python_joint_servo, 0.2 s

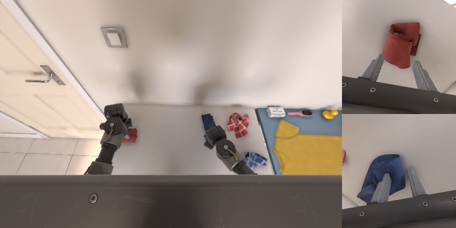R joints 1 14 -31 90 9 -76 -32, 419 -233 787, 23 -15 -96, -79 55 -28, 36. L joints 7 1 -9 90 20 -96 89, 452 243 847, 0 0 -100, 98 17 0, 60. Torso joints 938. Base. Head 0 60. Camera 117 0 1617, 50 0 -87, 0 -100 0
right.servo_j([0.009, 0.248, -0.546, 1.564, 0.166, -1.321, -0.559])
right.gripper.move(0.036)
left.servo_j([0.117, 0.020, -0.153, 1.568, 0.348, -1.684, 1.548])
left.gripper.move(0.060)
torso.move(0.938)
base.move(0.000, 0.000, 0.000)
head.move(0.000, 1.046)

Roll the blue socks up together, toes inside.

right.servo_j([0.014, 0.254, -0.550, 1.551, 0.131, -1.311, -0.519])
left.servo_j([0.117, 0.020, -0.153, 1.567, 0.348, -1.683, 1.549])
